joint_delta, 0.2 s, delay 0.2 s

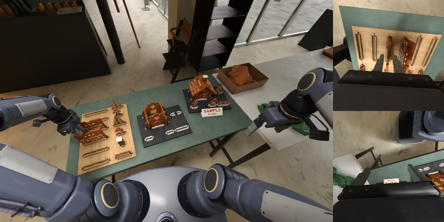R joints 23 -23 -5 113 -20 81 -26, 214 -393 1119, 0 0 -100, 0 100 0, 110. L joints 20 18 -6 104 -21 51 -92, 392 404 952, 0 0 -100, 98 21 0, 26. Torso joints 533. Base. Camera 44 -8 1537, 59 -7 -81, -12 -99 0

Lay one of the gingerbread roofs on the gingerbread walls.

L507529496512494458506500 B500500500
